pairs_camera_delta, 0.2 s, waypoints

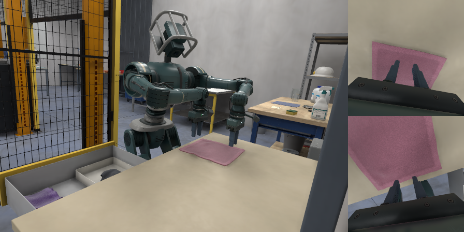R 115 92 1131, -8 97 23, -70 11 -71, 35. L 281 127 1042, -8 97 24, -59 15 -79, 35. Base. Camera 568, 8 -97 -24

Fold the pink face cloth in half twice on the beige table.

R: position x=+5 y=+1 z=+5 rotation rx=+0.7 ry=-6.2 rz=-1.7 grip=+1 | L: position x=+2 y=+5 z=-7 rotation rx=-0.1 ry=+0.0 rz=-0.1 | base forward=+0 left=+0 turn_left=+0.0
